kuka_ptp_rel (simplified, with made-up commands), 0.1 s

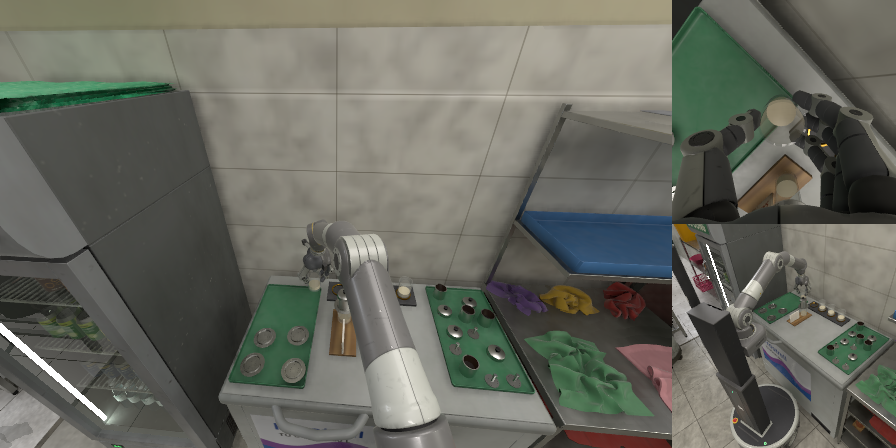R joints 0 60 6 61 -17 53 56, 838 66 121, 24 8 -97, 41 -91 3, 52, tips 0 -41 175, 30 19 178, 0 34 177, -30 20 178. Torso joints 871. Base. Camera 28 139 902, 83 -17 -54, -20 -98 0

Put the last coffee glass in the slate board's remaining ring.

PTP_REL {A1 3.01, A2 0.34, A3 1.70, A4 -0.48, A5 -0.35, A6 1.35, A7 -6.77}
GRIP(37.1)
